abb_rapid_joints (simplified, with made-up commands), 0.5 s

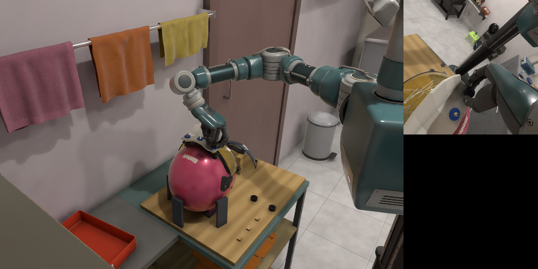R joints 87 56 -92 89 115 -110 -130, 445 -270 1083, 1 0 -100, -98 22 -1, 20, tips 14 31 124, 24 64 125, 6 67 125, -10 43 56, -22 42 51. Torso joints 821. Base. Camera 308 642 1639, 17 -85 -50, -98 -19 0
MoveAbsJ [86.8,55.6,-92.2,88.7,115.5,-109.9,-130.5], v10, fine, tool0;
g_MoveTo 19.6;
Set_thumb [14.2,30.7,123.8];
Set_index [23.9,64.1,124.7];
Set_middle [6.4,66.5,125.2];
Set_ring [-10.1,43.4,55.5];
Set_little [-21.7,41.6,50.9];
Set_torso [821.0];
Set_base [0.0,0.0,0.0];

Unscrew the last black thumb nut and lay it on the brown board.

MoveAbsJ [86.8,55.3,-92.3,88.4,115.3,-110.2,-130.5], v10, fine, tool0;
g_MoveTo 5.0;
Set_thumb [15.0,39.8,121.8];
Set_index [22.8,60.0,124.2];
Set_middle [5.8,60.6,123.2];
Set_ring [-10.3,43.7,55.2];
Set_little [-21.3,41.6,51.0];
Set_base [-0.1,-0.1,0.0];
